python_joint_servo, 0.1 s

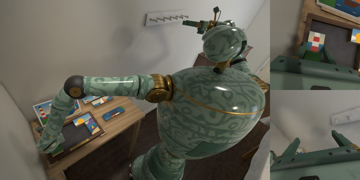R joints 87 32 -42 121 -134 66 25, 441 -1 627, 54 84 -7, 82 -55 -16, 110. L joints 11 98 -116 74 -84 -50 61, 25 747 50, 41 25 -88, 54 -84 1, 54. Torso joints 424. Camera -378 422 827, 73 -16 -66, -11 -99 11
right.servo_j([1.521, 0.554, -0.731, 2.113, -2.339, 1.153, 0.445])
right.gripper.move(0.110)
left.servo_j([0.191, 1.712, -2.023, 1.293, -1.464, -0.877, 1.071])
left.gripper.move(0.054)
torso.move(0.424)

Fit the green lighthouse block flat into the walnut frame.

right.servo_j([1.521, 0.553, -0.731, 2.113, -2.339, 1.153, 0.445])
left.servo_j([0.187, 1.680, -2.042, 1.263, -1.436, -0.897, 1.075])
left.gripper.move(0.044)
